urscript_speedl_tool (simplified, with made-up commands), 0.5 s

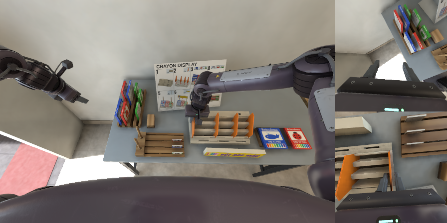R 142 655 359, 0 100 0, -100 0 2, 18. L -396 478 386, 0 93 38, 82 22 -53, 66. Base. Head 0 57. Camera 769, 0 84 54, 100 0 0

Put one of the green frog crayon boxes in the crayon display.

right: speedl(in_tool([0.000, -0.005, -0.066, -0.01, 0.00, 0.04]), a=5)
right: rq_move(212)
left: speedl(in_tool([0.047, 0.064, 0.060, -0.05, -0.14, -0.21]), a=5)
left: rq_move(194)
set_base([0.000, 0.000, 0.000])
set_head([0.00, 0.00])
